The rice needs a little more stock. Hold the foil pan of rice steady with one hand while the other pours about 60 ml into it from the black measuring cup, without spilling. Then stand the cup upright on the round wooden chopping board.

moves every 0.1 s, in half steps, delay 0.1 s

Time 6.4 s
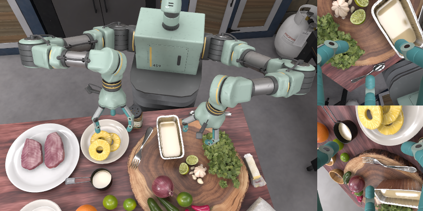C559 R463708355495591458576531558105t500439646i552530646m448530646e400666401 L538703347486599498401486500081t500550647i541477647m459476647e609662375

R478518446479464523500 L476522489499494508500
R478520446479464523500 L479522491499494510500
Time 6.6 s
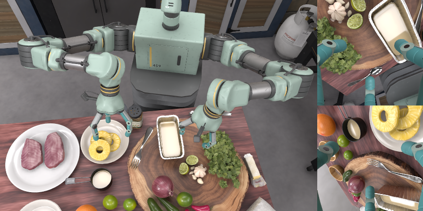C559 R460710349494587452566540564105t500439646i552530646m447530646e399667401 L535705346483599498401483497083t500550647i543476647m457475647e608664374

R479522448479464525500 L479522491499494510500
R479526448480466527500 L481522493501494508500
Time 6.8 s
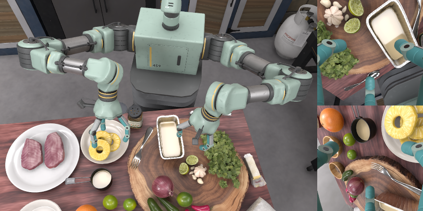C559 R458713342493582444551551569105t500439646i552530646m447530646e397670402 L532708344479598498402479495084t500550647i543476647m457475647e608667372

R479528450480468529500 L485520494501494506500
R479530450480468529500 L487518496501494506500
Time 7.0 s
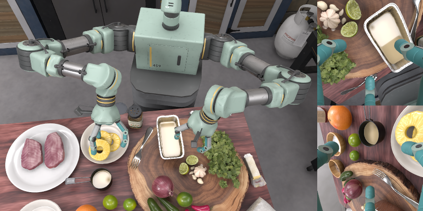C559 R456715337492578438539560570105t500439646i552530646m447530646e396672402 L531710344478597498403478493084t500550647i543476647m457475646e607669371

R482530454482470529500 L490516497
R484532460483472527500 L492512497499496504500
